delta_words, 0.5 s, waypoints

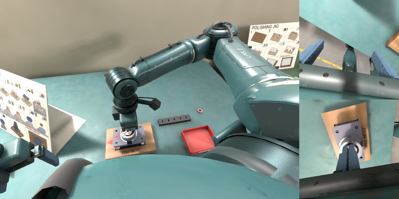R -66 401 227, 0 100 0, 20 0 -98, 2. L -318 373 71, 0 100 -1, 87 0 50, 110. Base. Head -30 48. Camera 527, 0 74 67, 100 0 0

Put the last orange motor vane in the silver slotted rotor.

R down 10 close 2 B500500500
